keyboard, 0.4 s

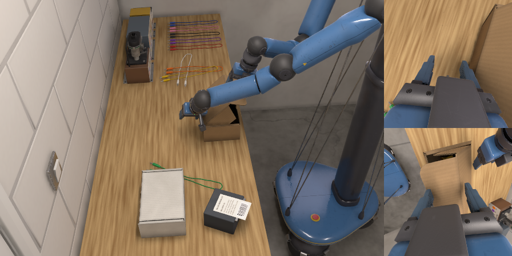R 133 997 1332, -34 94 -1, -94 -34 -3, 74. L -67 1109 1320, -29 79 54, 96 21 20, 60. Base. Camera 2056, -3 67 74, 100 5 0

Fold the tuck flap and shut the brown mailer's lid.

L> d2 w1
